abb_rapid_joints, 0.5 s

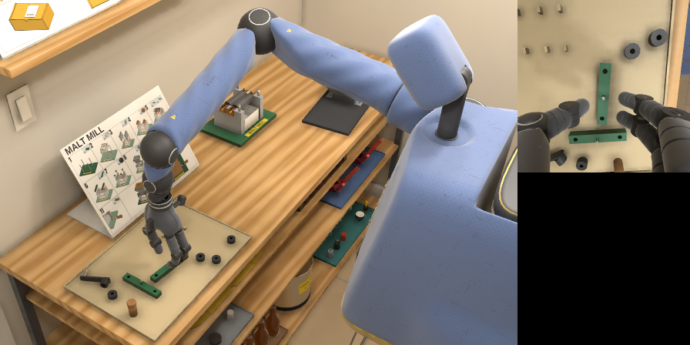R joints 102 4 -110 99 -69 8 13, 675 158 72, 0 0 -100, -99 15 0, 40, tips 0 -32 176, 15 30 178, -15 30 178. Torso joints 665. Base. Camera -146 1031 1297, 41 -67 -63, -85 -53 1
MoveAbsJ [102.1,4.5,-110.2,99.3,-69.2,8.4,12.8], vmax, fine, tool0;
g_MoveTo 39.7;
Set_thumb [0.0,-32.0,176.3];
Set_index [15.2,30.2,177.9];
Set_middle [-15.2,30.2,177.9];
Set_torso [665.3];
Set_base [0.0,0.0,0.0];

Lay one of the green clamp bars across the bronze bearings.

MoveAbsJ [102.1,4.6,-110.3,99.4,-69.1,8.2,12.7], vmax, fine, tool0;
Set_thumb [0.0,-31.5,176.4];
Set_middle [-15.2,30.3,177.8];
